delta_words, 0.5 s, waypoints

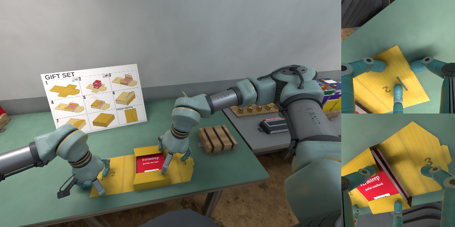R -4 505 353, -22 98 1, 63 15 -77, 93, tips 0 -55 146, 47 28 146, -47 27 147. L -259 551 280, 6 100 2, -98 6 -18, 48, tips 0 32 133, 28 -16 133, -28 -16 132. Base. Camera 553, 0 62 78, 100 0 0

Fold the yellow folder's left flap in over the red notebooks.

R down 3 tipaway 0 open 1t500500500i500500500m499500501 L right 5 away 1 tipaway 0 close 1t500500501i499500499m500501500 B500500500
